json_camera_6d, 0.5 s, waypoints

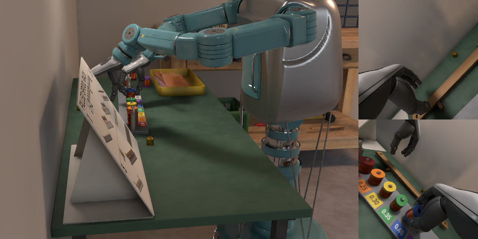R -175 -100 1647, -9 94 32, -96 1 -29, 27, tips 15 26 124, 21 67 125, 4 68 125. L -245 -71 1445, -6 94 33, 99 3 10, 48, tips 15 -16 125, 22 -78 125, 4 -78 126. Base. Camera 535, 3 -94 -34
{"right": {"position": [-0.175, -0.100, 1.647], "rotation": [0.272, 0.330, -0.904, -0.958, 0.007, -0.285], "gripper": 0.027, "thumb": [0.015, 0.026, 0.124], "index": [0.021, 0.067, 0.125], "middle": [0.004, 0.068, 0.125]}, "left": {"position": [-0.245, -0.071, 1.445], "rotation": [-0.085, -0.338, 0.937, 0.995, 0.027, 0.100], "gripper": 0.048, "thumb": [0.015, -0.016, 0.125], "index": [0.022, -0.078, 0.125], "middle": [0.004, -0.078, 0.126]}, "base": [0.000, 0.000, 0.000]}

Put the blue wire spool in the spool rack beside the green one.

{"right": {"position": [-0.176, -0.088, 1.651], "rotation": [0.272, 0.330, -0.904, -0.958, 0.007, -0.286], "gripper": 0.012, "thumb": [0.016, 0.039, 0.121], "index": [0.021, 0.059, 0.123], "middle": [0.004, 0.064, 0.124]}, "left": {"position": [-0.245, -0.071, 1.445], "rotation": [-0.086, -0.338, 0.937, 0.995, 0.027, 0.100], "gripper": 0.048, "thumb": [0.015, -0.016, 0.125], "index": [0.022, -0.078, 0.125], "middle": [0.004, -0.078, 0.126]}, "base": [0.000, 0.000, 0.000]}
